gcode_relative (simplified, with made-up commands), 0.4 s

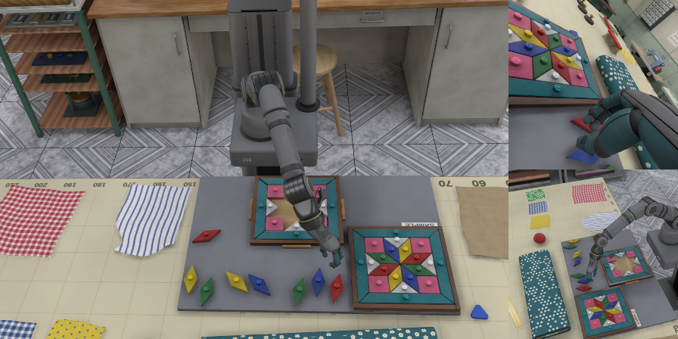R 618 211 73, -2 0 -100, 76 65 -1, 18, tips 13 24 105, 20 54 105, 6 55 106. Base. Camera 1477 152 1270, -70 -9 -71, -6 100 -7

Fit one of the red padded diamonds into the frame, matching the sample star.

G91 G1 X35.6 Y12.4 Z-17.6 A-0.2 B-0.4 C-8.5 S17.6
